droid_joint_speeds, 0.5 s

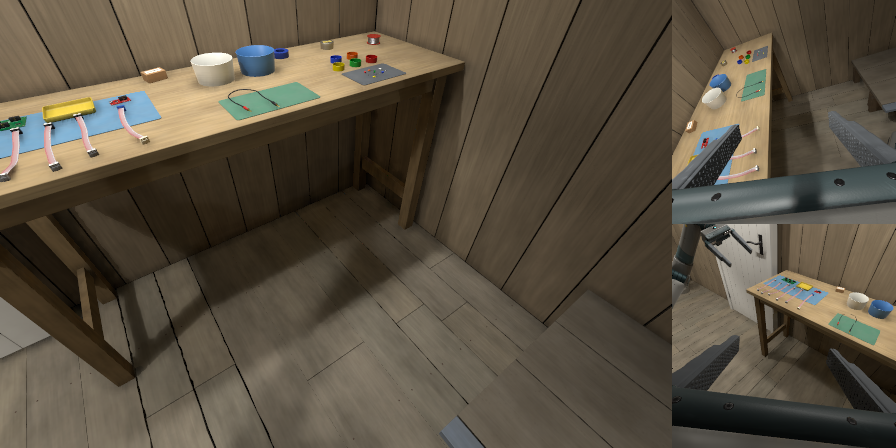R joints 94 43 -27 109 -66 88 16, 488 -144 369, 27 82 -50, 93 -37 -10, 128. L joints 59 84 -5 95 -57 92 -34, 475 510 297, 59 -62 -53, -79 -59 -19, 128. Torso joints 459. Base. Head 0 44. Camera 133 0 368, 72 0 -70, 0 -100 0

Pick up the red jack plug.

[0.00, 0.00, 0.00, 0.00, 0.00, 0.00, 0.00, 0.00, 0.00, 0.00, 0.00, 0.00, 0.00, 0.00, 0.00, 0.00, 0.000, 0.169, 0.045, 0.064, 0.00, 0.00]
